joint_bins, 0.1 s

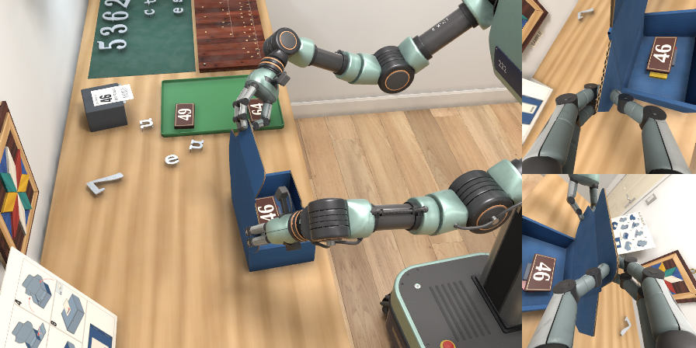R joints 42 4 73 58 -72 -16, 733 -91 1083, 53 76 -37, 66 -10 75, 0, tips 0 -7 144, 12 11 148, -12 5 146. L joints 53 4 51 39 -77 6, 761 149 983, 44 -55 -71, -90 -27 -34, 0, tips 0 9 144, 12 -5 145, -12 -6 146. Torso joints 728. Base. Camera 934 955 1957, -16 -70 -69, -98 22 0

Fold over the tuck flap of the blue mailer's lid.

123 128 131 133 134 111 0 128 128 129 128 127 127 128 129 129 128 128 127 128 128 128 0 128 128 128 128 128 128 128 128 128 128 128 128 128
